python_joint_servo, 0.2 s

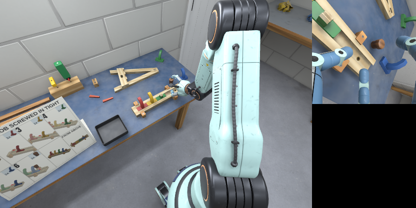R joints 35 39 125 140 44 -105, 481 -236 102, 76 -3 -65, 27 -90 36, 64, tips 0 -29 146, 54 31 147, -25 14 147. Torso joints 280. Base. Camera 34 173 760, 50 -30 -82, -51 -86 0
arm.servo_j([0.611, 0.687, 2.179, 2.435, 0.771, -1.841])
arm.gripper.move(0.064)
arm.move_thumb(0.000, -0.029, 0.146)
arm.move_index(0.054, 0.031, 0.147)
arm.move_middle(-0.025, 0.014, 0.147)
torso.move(0.280)
base.move(0.000, 0.000, 0.000)

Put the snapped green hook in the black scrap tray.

arm.servo_j([0.538, 0.660, 2.268, 2.500, 0.811, -1.919])
